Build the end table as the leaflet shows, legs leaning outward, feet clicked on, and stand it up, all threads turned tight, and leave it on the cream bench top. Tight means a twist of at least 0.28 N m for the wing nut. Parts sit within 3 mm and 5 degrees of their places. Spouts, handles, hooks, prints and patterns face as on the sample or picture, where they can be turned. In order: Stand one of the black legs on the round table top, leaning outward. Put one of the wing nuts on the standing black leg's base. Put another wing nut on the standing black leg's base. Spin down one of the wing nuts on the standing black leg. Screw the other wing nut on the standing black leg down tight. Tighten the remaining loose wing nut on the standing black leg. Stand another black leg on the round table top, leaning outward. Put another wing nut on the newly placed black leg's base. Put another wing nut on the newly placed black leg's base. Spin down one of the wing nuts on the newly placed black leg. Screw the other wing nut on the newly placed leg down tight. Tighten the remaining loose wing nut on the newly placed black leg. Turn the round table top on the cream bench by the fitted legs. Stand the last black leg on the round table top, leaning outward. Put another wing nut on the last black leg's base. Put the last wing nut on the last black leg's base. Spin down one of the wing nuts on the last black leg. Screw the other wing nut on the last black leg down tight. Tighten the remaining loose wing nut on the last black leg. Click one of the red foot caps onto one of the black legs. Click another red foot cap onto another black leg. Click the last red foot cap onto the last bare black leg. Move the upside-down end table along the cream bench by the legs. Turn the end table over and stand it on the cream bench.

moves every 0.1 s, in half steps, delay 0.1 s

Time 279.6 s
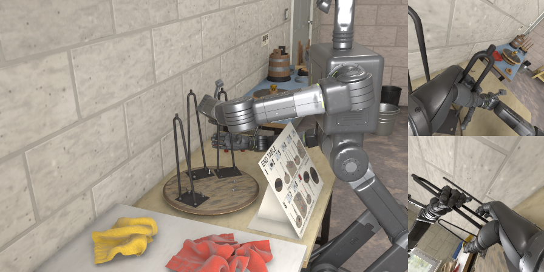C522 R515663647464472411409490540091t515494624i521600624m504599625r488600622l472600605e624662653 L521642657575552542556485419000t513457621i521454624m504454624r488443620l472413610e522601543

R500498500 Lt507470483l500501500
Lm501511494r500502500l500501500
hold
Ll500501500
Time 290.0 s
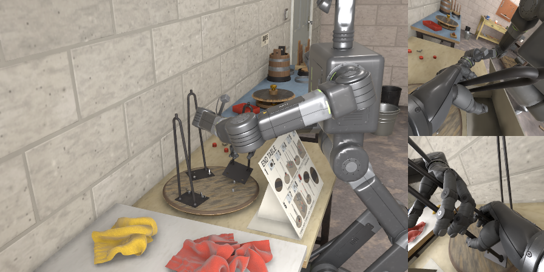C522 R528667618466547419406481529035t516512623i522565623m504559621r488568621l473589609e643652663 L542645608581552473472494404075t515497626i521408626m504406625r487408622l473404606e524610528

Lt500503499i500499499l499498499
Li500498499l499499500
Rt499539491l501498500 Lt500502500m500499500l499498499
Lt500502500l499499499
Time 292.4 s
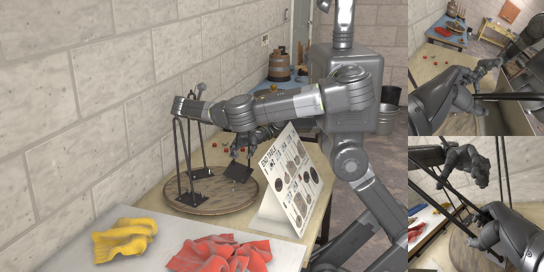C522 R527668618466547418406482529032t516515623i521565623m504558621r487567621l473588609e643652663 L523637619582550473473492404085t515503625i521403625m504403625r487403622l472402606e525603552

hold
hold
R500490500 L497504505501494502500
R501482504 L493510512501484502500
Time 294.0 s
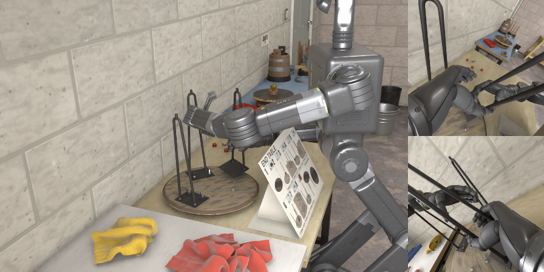C522 R522666636433509427426491567032t513515623i521566624m504558621r488564621l472587608e648653645 L514651638574561528542491410085t515503625i521403625m504403625r487403622l472402606e523608534

R497502518486512504500i499483496r500497500e492504457 L498504509501490502500
R497500511490508501500e494502479 L501500502
R499496504e498500494
R500496500499502498500e501500504
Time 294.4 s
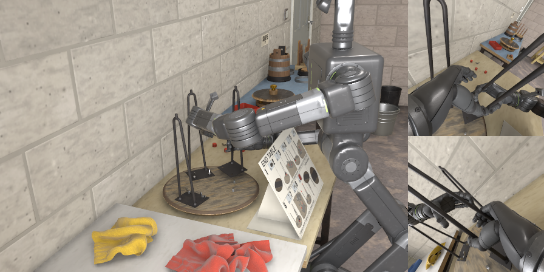C522 R521666639429504429429495571032t513515623i520566624m504558621r488564621l471586608e646653638 L514651639573561530544491411085t515503625i521403625m504403625r487403622l472402606e523608533

Rt507536491i500482495r500496499e502500506
Re502498508
Re502498506
Re502498508
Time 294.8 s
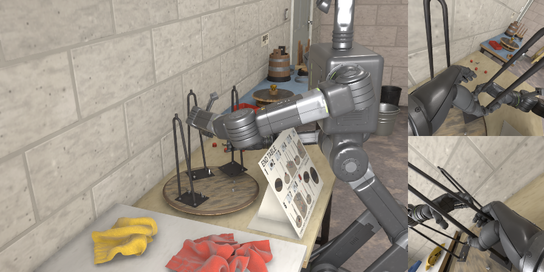C522 R521666639429504430429495571031t514515623i520565623m504558621r488563621l471586609e647653638 L514651639573561530544491411085t515503625i521403625m504403625r487403622l472402606e523608533

Rr500498500l501497500e502500506
Re502500506
Re502500506
R499496496l500496501e500500508
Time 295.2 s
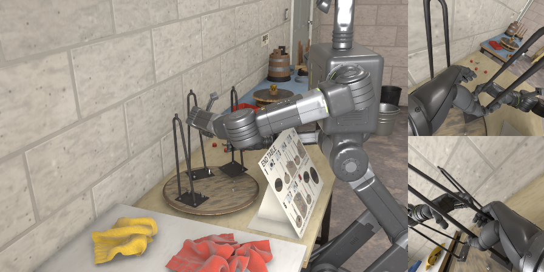C522 R521666639429504430429495571031t514516623i520565623m504558621r487563621l472584608e647654638 L514651639573561530544491411085t515503625i521403625m504403625r487403622l472402606e523608533

R496500495500498500500e497502513
R494502493499496498500e494504516
R492504494499496498500e493504519
R492502492499496498500e492504517
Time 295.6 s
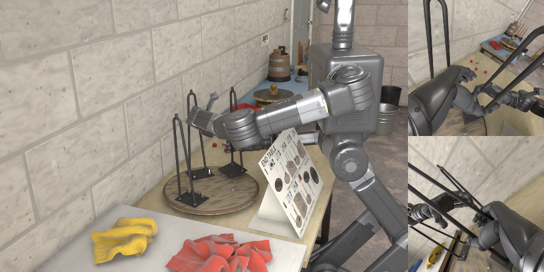C522 R520668638431504428428496569031t515515623i520565623m504558621r487563621l472584609e645654640 L514651639573561530544491411085t515503625i521403625m504403625r487403622l472402606e523608533

R492502492499496498500i501484496r500499500l501498500e492504517
R493502491499496498500e491504513
R496504495498496501500e491504507
R501504496497496503500e493504498
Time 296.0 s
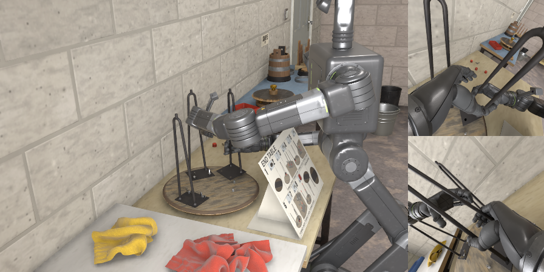C522 R519669637433502426426497567031t515516623i521565623m504558621r487563621l473584608e644655641 L514651639573561530544491411085t515503625i521403625m504403625r487403622l472402606e523608533

R504504501497498505500e493502489
R509502502498500507500e497502488
R509502504498500507500e500500492
R511502503497500505500e502500499
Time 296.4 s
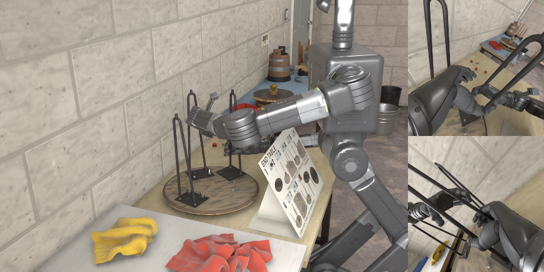C522 R520670637433498426426495567031t515516623i521565623m504558621r487563621l473584608e643656638 L514651639573561530544491411085t515503625i521403625m504403625r487403622l472402606e523608533

R509502504e504498507
R509504504e506496513
R507506504e504496515
R507508502e504498514
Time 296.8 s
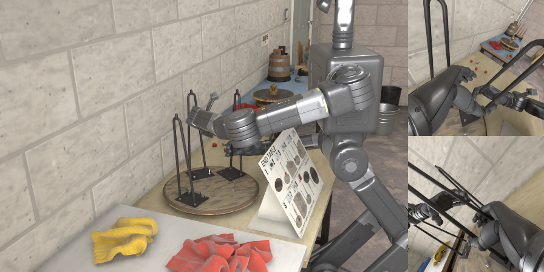C522 R522671638433496426426495567031t516516623i521564623m504558621r487564622l473584608e643655639 L514651638573561530544491411085t515503625i521403625m504403625r487403622l472402606e523608533

R502510499t503535491i500486497l500497501e500500506
R499510498e499502504
R499496498502500499500
R499494498501500498500
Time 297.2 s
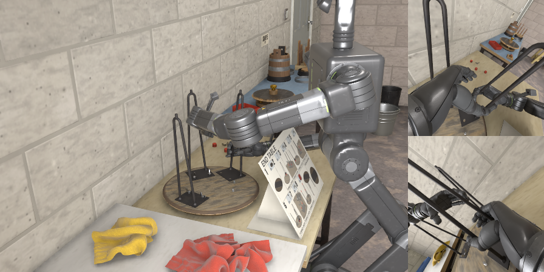C522 R522672638433496426426494567031t516516623i522565623m504558621r487564622l473584608e643655640 L515651638573561530544491411085t515503625i521403625m504403625r487403622l472402606e523608533

hold
hold
Ri499485497l500498500
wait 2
R499496498
Rt503535492i499483496l500497501
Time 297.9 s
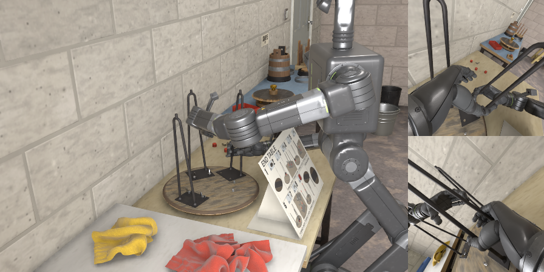C522 R522672639433496426426495567032t515516623i520566624m504558621r487564622l472585608e643655640 L514651639573561530544491411085t515503625i521403625m504403625r487403622l472402606e523608533

hold
Rt503533492i500484496
R499500496500500500500t501517498i500492499r500499500l500498500
Rt501500500i500501500r500501500l501500500
R499500496501500498500t500499500i500502500m500501500l500501500
Ri500502500m500502500r500502500l500502500
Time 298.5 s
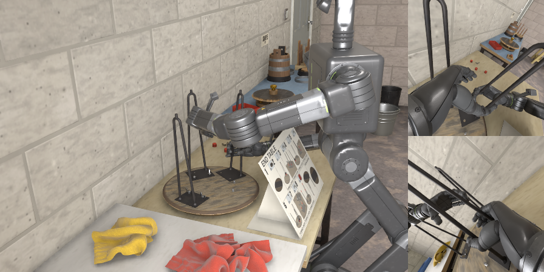C522 R522672638433496426426495567037t515512623i521568624m504559621r487565622l473586608e643655639 L514651638573561530544491411085t515503625i521403625m504403625r487403622l472402606e523608533

Rt501500500i500502500m500503500r500502500l500502500
Rt500499500i500503500m500504500r500504500l500503500
Rt500493501i500513501m500517503r500510500l500507499
Rt500486501i500521501m500523504r500522500l501508498
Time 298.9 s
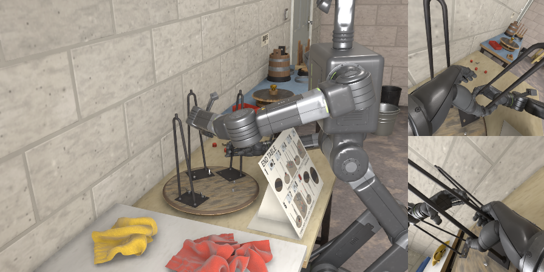C522 R522672638433496426426495567046t515509623i521574625m504566622r487570622l472591608e643655640 L514651638573561530544491411085t515503625i521403625m504403625r487403622l472402606e523608533

Rt500484501i500521501m500527503r500521501l501509497
Rt500487500i500515500m500521501r500518500l500508496
Rt500495500m500513500r500512499l499505498
Rt500501500l499501499
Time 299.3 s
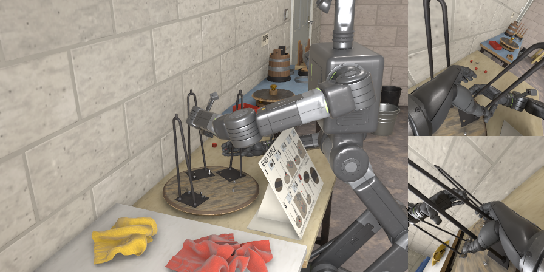C522 R522672638433496426426495567089t515492624i521597625m504596625r487595622l473600605e643655640 L514651638573561530544491411085t515503625i521403625m504403625r487403622l472402606e523608533

Rt500503500i500501500m500502500l499500500
Rm500501500l500498501
Rt500501500
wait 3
R502498499
hold
hold
